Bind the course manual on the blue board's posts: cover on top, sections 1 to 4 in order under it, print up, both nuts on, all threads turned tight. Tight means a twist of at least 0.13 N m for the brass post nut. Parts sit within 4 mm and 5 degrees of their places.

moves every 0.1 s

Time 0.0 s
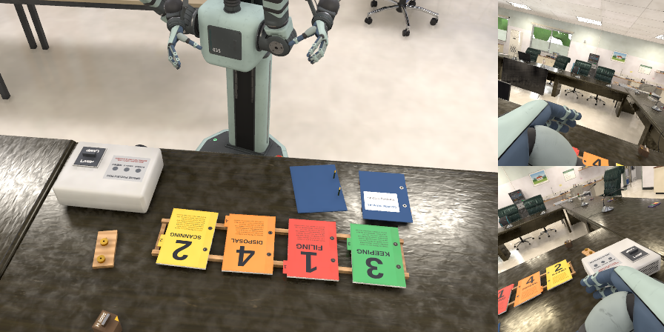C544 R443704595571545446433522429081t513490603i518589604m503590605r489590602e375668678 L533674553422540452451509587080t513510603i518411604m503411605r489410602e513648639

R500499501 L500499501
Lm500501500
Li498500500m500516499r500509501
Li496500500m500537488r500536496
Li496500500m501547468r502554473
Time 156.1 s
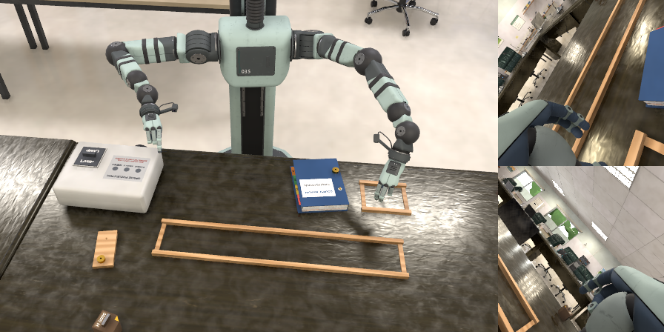C544 R423741517514578439518437424045t513500605i513578606m505537562r492534555e372722625 L599763493500600501546499589041t513488605i520434605m505434605r492466555e592701582

hold
hold
B501499498
B504494490
B509488478
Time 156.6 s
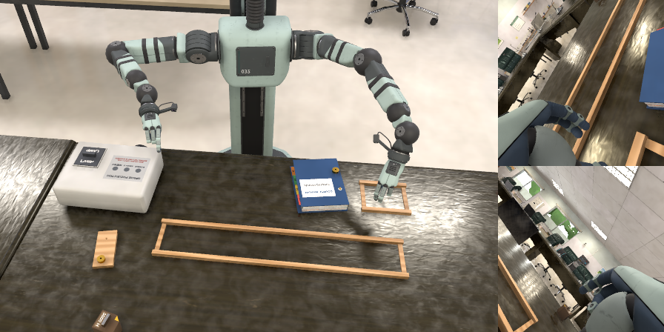C544 R421741518513578438518437424045t513500605i513578606m505537562r492534555e371722626 L597763491500600500547500588041t513488605i520434605m505434605r492466555e590701580

B514481466
B518475455
B522469446
B525465438
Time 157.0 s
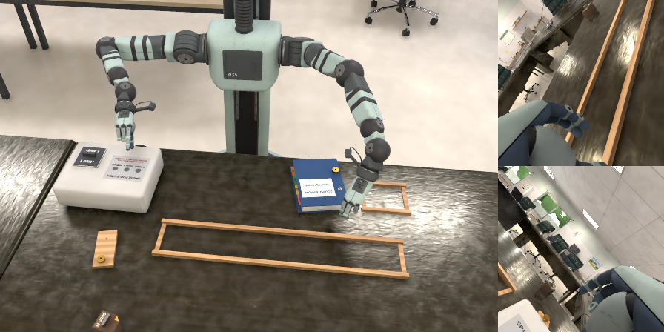C544 R394741520505578437508437423045t513500605i513578606m505537562r492534555e359722634 L565764472500600501557500582041t513488605i520434605m505434605r492466555e570702561

L499498502 B527461431
B529458425
R499499502 B530456421
B530455420
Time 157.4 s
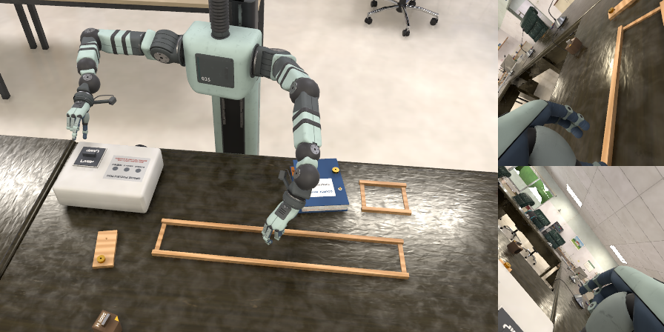C544 R350741534492578438491437423045t513500605i513578606m505537562r492534555e340722653 L506764449500600501574499567041t513488605i520434605m505434605r492466555e530701536

B530455421
B530456423
B529458427
B526462432
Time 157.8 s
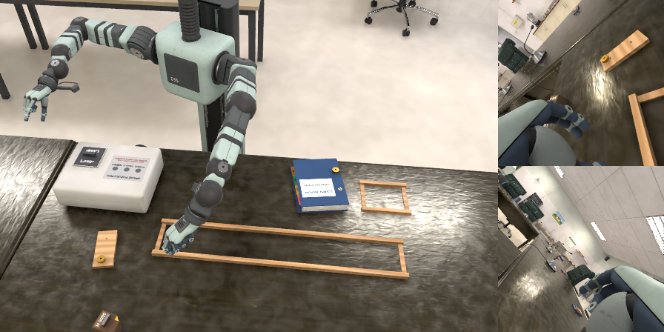C544 R307741558478578441474437427045t513500605i513578606m505537562r492534555e325722676 L440763440501600500587499549041t513488605i520434605m505434605r492466555e484701519

B523466439
B520471448
B517477459
B513483469
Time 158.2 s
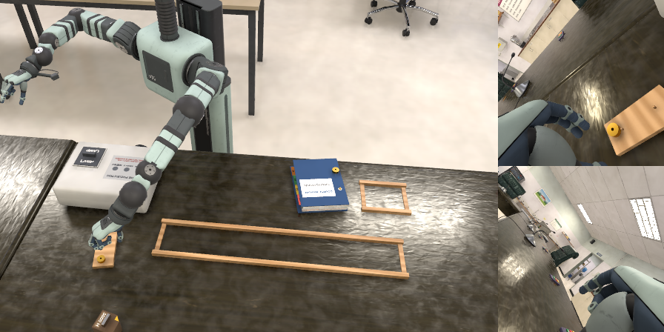C544 R281742580469578445462437432045t513500605i513578606m505537562r492534555e318722694 L394763443501600500594499534041t513488605i520434605m505434605r492466555e450701513

B508489480
hold
hold
hold
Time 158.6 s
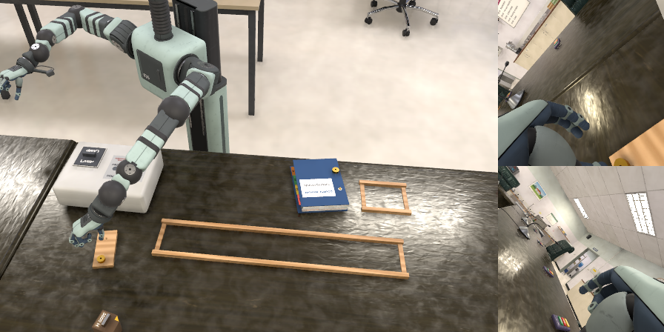C544 R276741586467578446460437433045t513500605i513578606m505537562r492534555e316722698 L384763445501600500595499531041t513488605i520434605m505434605r492466555e442701513

hold
hold
hold
hold
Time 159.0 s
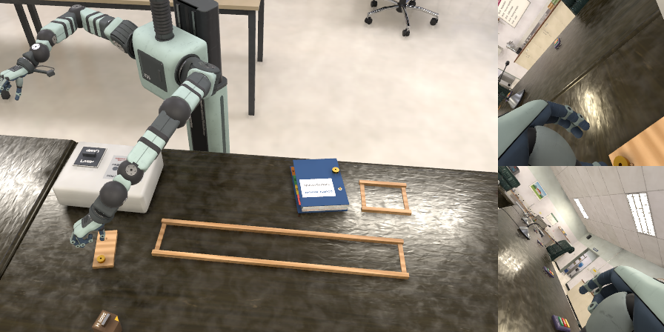C544 R276742586467578446460437433045t513500605i513578606m505537562r492534555e316722698 L384764444501600500595499531041t513488605i520434605m505434605r492466555e442701513

hold
hold
hold
L502505500
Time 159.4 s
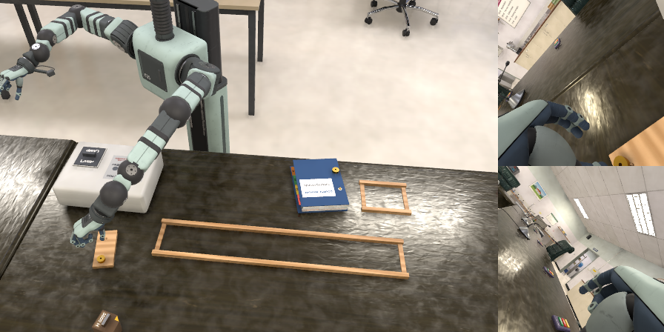C544 R276741586467578446460437433045t513500605i513578606m505537562r492534555e316722698 L384763444501600500595499531041t513488605i520434605m505434605r492466555e442701513

L504512499
L505519498500499500500
L506521498
L505518498500499501500
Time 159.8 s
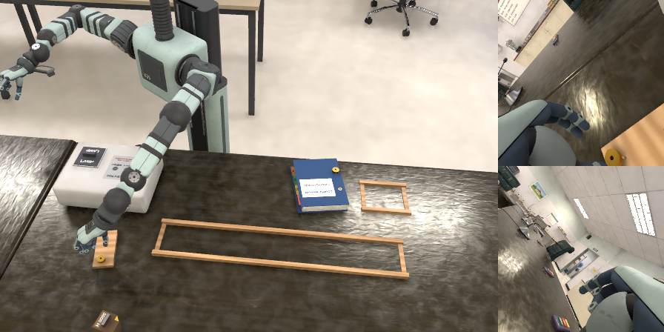C544 R276741586467578446460437433045t513500605i513578606m505537562r492534555e316722698 L386771443501600500595499532041t513488605i520434605m505434605r492466555e442705512

L504513498
L502507500
hold
hold
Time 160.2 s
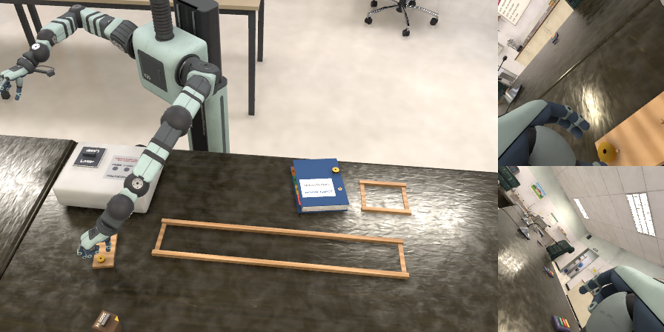C544 R276741586467578446460437433045t513500605i513578606m505537562r492534555e316722698 L387774443500600500595500532041t513488605i520434605m505434605r492466555e442708511

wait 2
L501499501
L501504501
L501513500
L501519500
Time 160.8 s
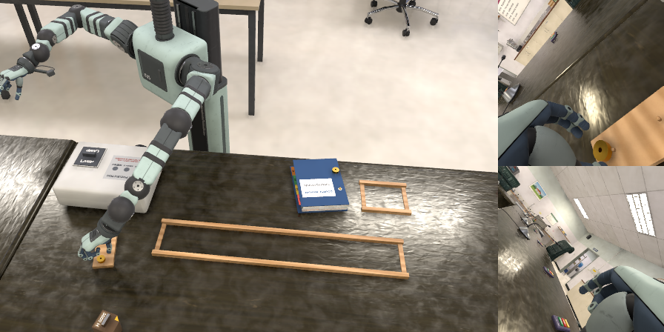C544 R276741586467578446460437433045t513500605i513578606m505537562r492534555e316722698 L387778443500600500595500532041t513488605i520434605m505434605r492466555e442710511

L501518500
L501511501
L501504501
hold
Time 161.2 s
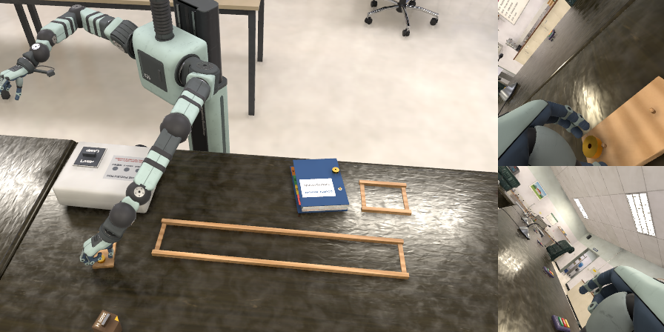C544 R276741586467578446460437433045t513500605i513578606m505537562r492534555e316722698 L387782442500600500595500532041t513488605i520434605m505434605r492466555e441714511

hold
Lt500496500i500504500m500503500
Lt500492500i500507500m500507500
Lt500490500i500510500m500510500
Lt500489500i500511500m500511500
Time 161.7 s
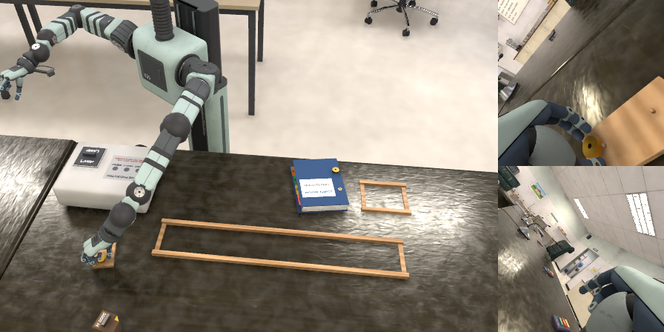C544 R276741586467578446460437433045t513500605i513578606m505537562r492534555e316722698 L387782442500600500595500532028t513481605i520441606m505440605r492466555e441714511

Lt500490500i500506500
Lt500496500i500506500m500505500
Lt500498499i499503499m500501499
Lt501493497i499505498m500504498r500500499
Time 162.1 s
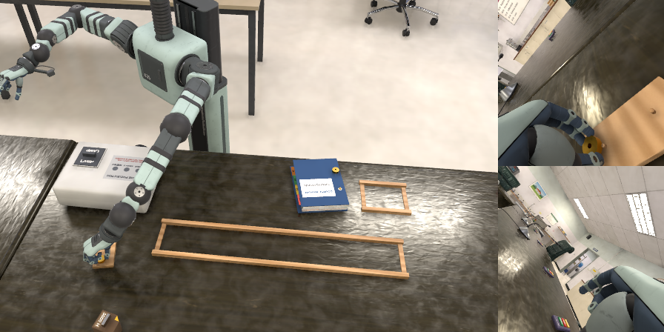C544 R276741586467578446460437433045t513500605i513578606m505537562r492534555e316722698 L387782442500600500595500532018t513477605i521447606m505446606r492466555e441714511

Lt501486495i498506497m500506497r500500497
Lt501485496i499506498
L501499502t501486496i499507498m499507498
Lr500500498
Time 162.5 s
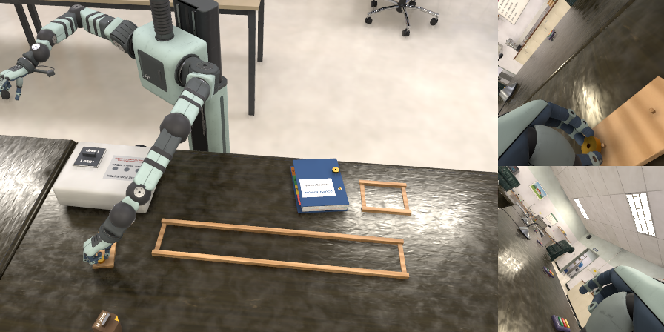C544 R276741586467578446460437433045t513500605i513578606m505537562r492534555e316722698 L387783443500600500595500532016t513475604i520447605m505446605r492466553e441714511

Lr500500498
Lm500507497r500500498
hold
L501495501r500500498
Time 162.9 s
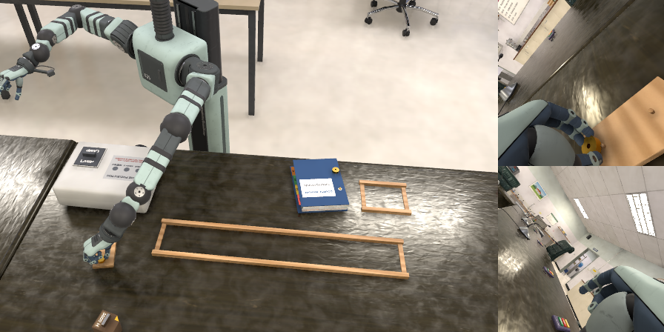C544 R276741586467578446460437433045t513500605i513578606m505537562r492534555e316722698 L387782443500600500595500532016t513476604i520448605m505446605r492466550e441714511

L501488501
L501483501
L501481501r500499498
L501479501
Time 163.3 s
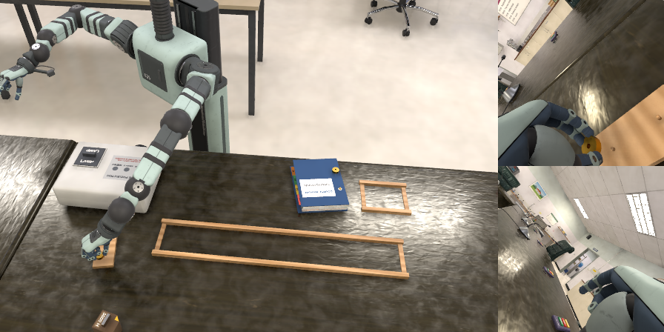C544 R276741586467578446460437433045t513500605i513578606m505537562r492534555e316722698 L387777442500600500595500532016t513476604i520448605m505447605r492466548e442710511

L501477502
L501474502
L501470501r499499499
L501466501
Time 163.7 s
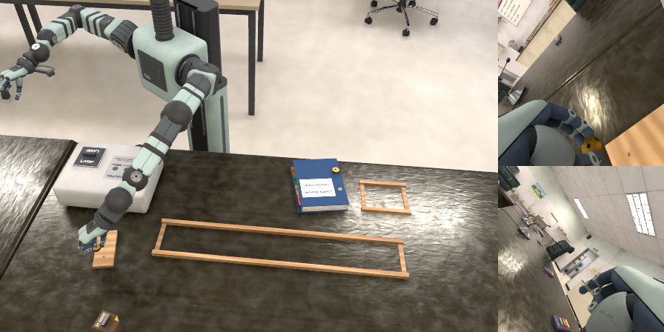C544 R276741586467578446460437433045t513500605i513578606m505537562r492534555e316722698 L387766443500600500595500532016t513476604i520448605m505447605r492465547e443704512

R502499500 L501461502500499500500
R511500494500500497500t500503500i500499500 L501462507500497500500
R525501484501499493500i500498500e491471487 L503467513500494500500
R535501475502498490500t500504500e487458475 L504477518500492500500
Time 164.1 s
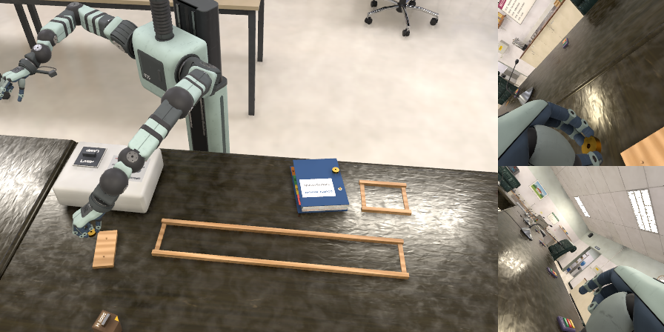C544 R281742582471579447457439433042t513502605i513577606m505537562r492534555e315716696 L387751445500600500593500537016t513476604i520448605m505447605r491464546e445692516

R541502470502498489500t500516500i501485500m500500498r500500499e487453468 L505489521500491500500
R543502468502499489500t499500500i500500499m499500500r500499501e489452461 L504498522500490500500
R543502468502498488500t500505500i500497500m499500500 L503500522500490500500
R543502469502498488500t500493499i500507499m500500501r500500501 L504500522500490499500
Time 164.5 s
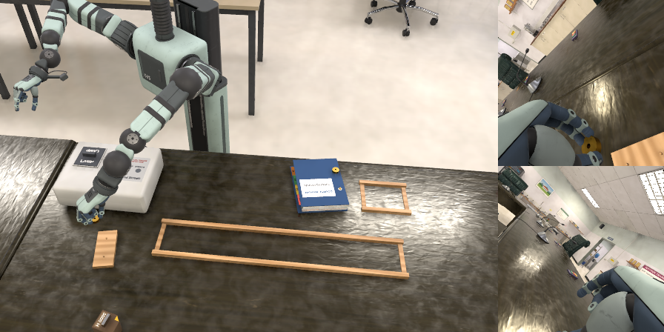C544 R300743569487585449450450429034t512508605i513572606m505537562r492533555e311697680 L388749454500600500587500550016t513476604i520448605m505447605r491464546e451681521

R542502469502499488500 L504499523500490499500e511485509
R542502469502498488500t500495500e505463447 L503499523500490500500
R543502468501498487500e508470448 L503499523500490500500
R543503468501498487500e510478450 L503499523500490500500
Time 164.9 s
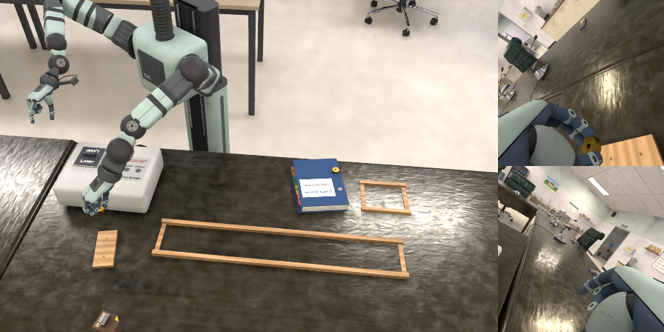C544 R319744555504587452444462426040t513503605i513576605m505537562r492534556e313681658 L389749463500600500578500562016t513476604i520448605m505447605r491464546e456674525

R542503468501499488500e511483451 L503499523500490500500
R542502469502499488500e513488453 L503499523500490500500
R542502469502498488500e514492455 L503499523500490500500
R542502468501498488500e514496457 L503499523500490500500
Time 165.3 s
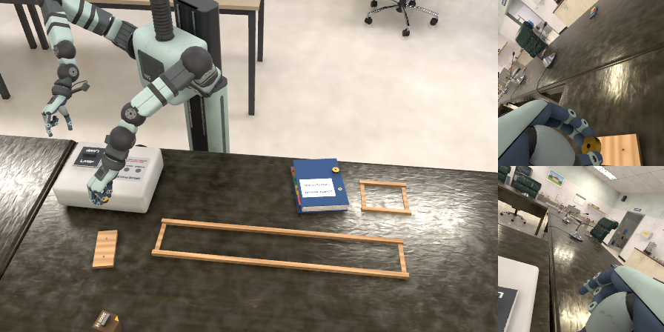C544 R338746542521587455440475424040t513503605i513576605m505537562r492534556e319675638 L390749473500600500568500573016t513476604i520448605m505447605r491464546e458669530

R542503468501498488500e514500458 L502499523500490500500
R543503468502498488500e515503460 L502499522500490500500
R543503468502498488500 L503499523500490500500
R541503469501498488500 L503499523500490500500
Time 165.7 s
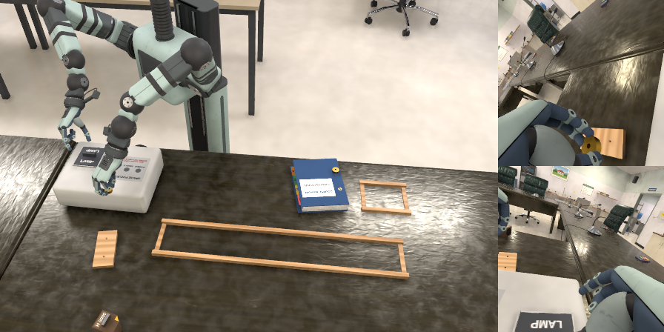C544 R357747528537583459439488422040t513503605i513576605m505537562r492534556e327676621 L391749482500600500556500583016t513476604i520448605m505447605r491464546e458665534

R540502471501498488500 L503499522500490500500
R534502475501499490500 L502499519500492500500
R525502482501499493500 L501499515500494499500
R516501489500499495500 L501500510500496499500
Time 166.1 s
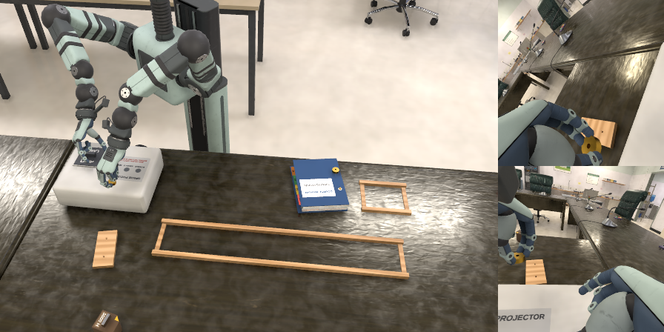C544 R372748517550578462440499420040t513503605i513576605m505537562r492534556e333679610 L391749490500600500546500589016t513476604i520448605m505447605r491464546e456662538

R506499496 L500499505
hold
hold
R500499502
hold
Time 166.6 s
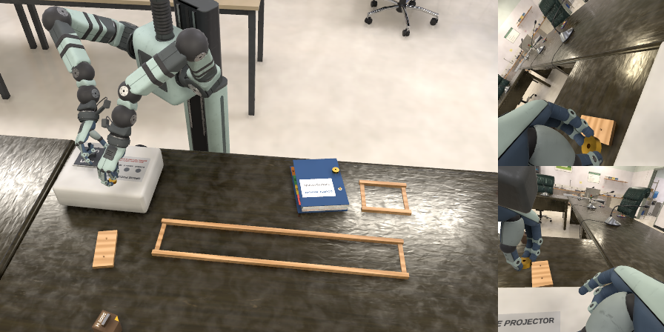C544 R374748516552577462440500420040t513503605i513576605m505537562r492534556e333680608 L391749491501600500545500589016t513476604i520448605m505447605r491464546e455661538

hold
R499500502 L498499502
hold
R499499502
hold
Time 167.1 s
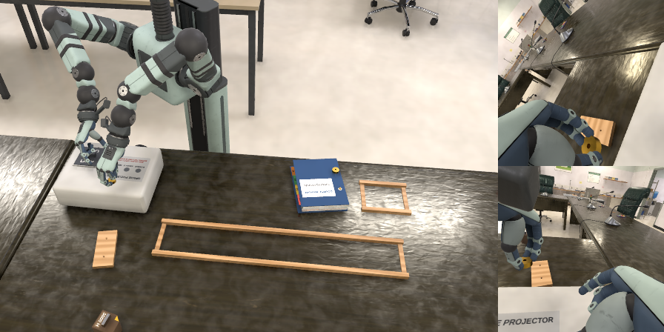C544 R374749516552577462440500420040t513503605i513576605m505537562r492534556e333680609 L391748491501600500545500589016t513476604i520448605m505447605r491464546e455661538

hold
hold
B498504506
B493512517
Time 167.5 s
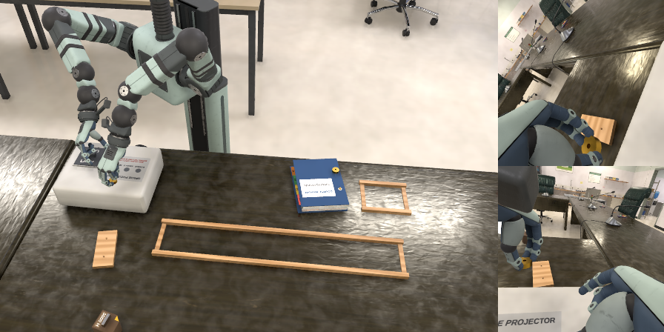C544 R375748516552576462441500419040t513503605i513576605m505537562r492534556e334680608 L393748490501600500544500590016t513476604i520448605m505447605r491464546e456661538

L502499501500500501500 B488520530
B483528541
B479535552
B475541561
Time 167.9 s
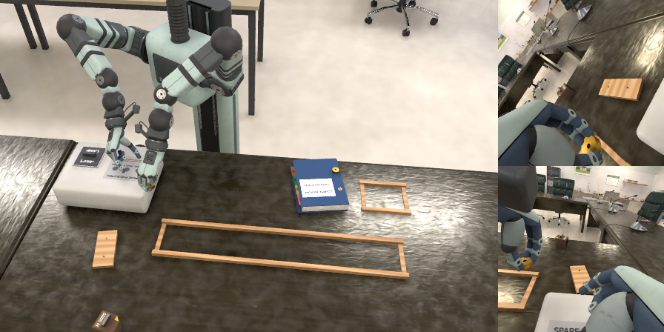C544 R407748507557576469453500412040t513503605i513576605m505537562r492534556e350680596 L427748485500600500531500595016t513476604i520448605m505447605r491464546e480661540

B471545568
B468549573
R501499502 B467551577
B467551578
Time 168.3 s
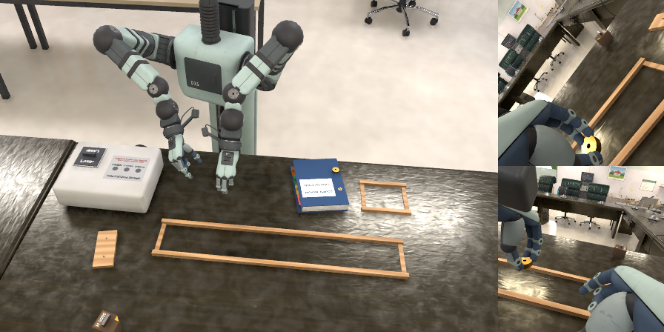C544 R460748503562577483473500404040t513503605i513576605m505537562r492534556e383680577 L485749485500600500510500600016t513476604i520448605m505447605r491464546e522661551

B466551578
B468549575
B470546570
B473542563
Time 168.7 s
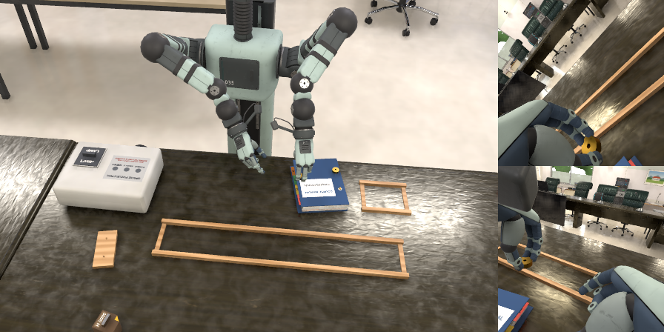C544 R511748511564577496494500400040t513503605i513576605m505537562r492534556e421680566 L539749499500600500488500599016t513476604i520448605m505447605r491464546e562661571

B477537555
B482531546
B487523534
B491515522
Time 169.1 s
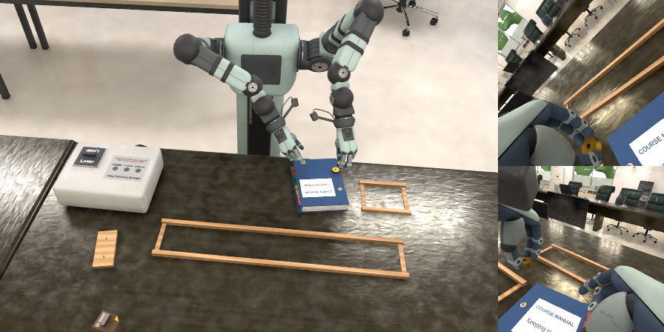C544 R540748520564577504507500400040t513503605i513576605m505537562r492534556e446680563 L569749511500600500476500597016t513476604i520448605m505447605r491464546e585661588

B496506510
hold
hold
hold
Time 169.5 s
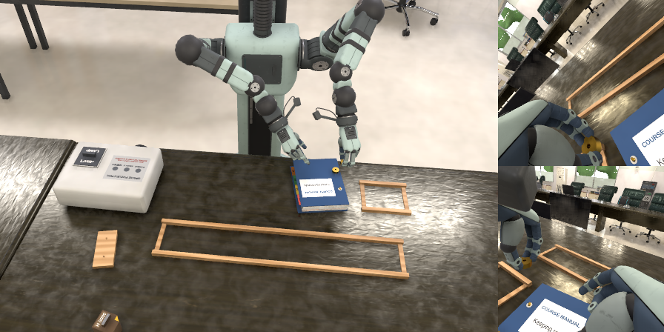C544 R540749520564576505508500400040t513503605i513576605m505537562r492534556e449680563 L570748512500600500475500597016t513476604i520448605m505447605r491464546e587661590

hold
hold
hold
hold
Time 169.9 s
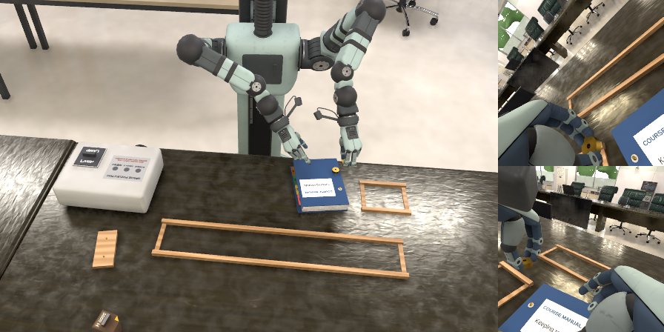C544 R541748520564577505508500400040t513503605i513576605m505537562r492534556e449680563 L571748512500600500475500597016t513476604i520448605m505447605r491464546e588661590

hold
hold
R499507501 L500507501
R499517501 L499515501
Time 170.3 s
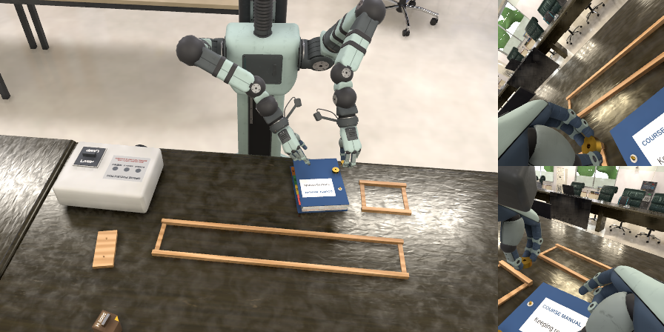C544 R541751520564577505508500400040t513503605i513576605m505537562r492534556e450681563 L571751513500600500475500597016t513476604i520448605m505447605r491464546e588662590

R499528500 L499526500
R499535500 L499532499500501500500
R499537500 L499534499
R499535500500501500500 L499532500
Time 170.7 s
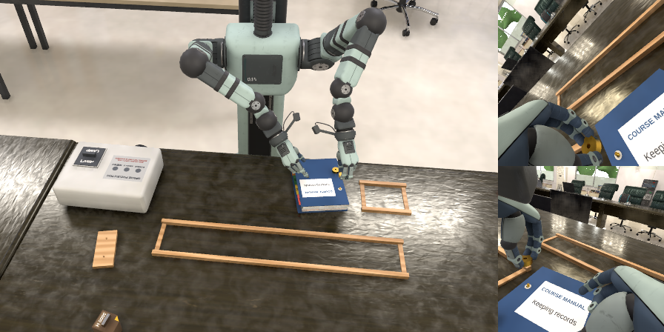C544 R541766520564577505507500400040t513503605i513576605m505537562r492534556e452688559 L570764512500600500476500597016t513476604i520448605m505447605r491464546e588667582

R499527501 L500525501
R499519502 L500517501
R499509501 L499508501
R499502501
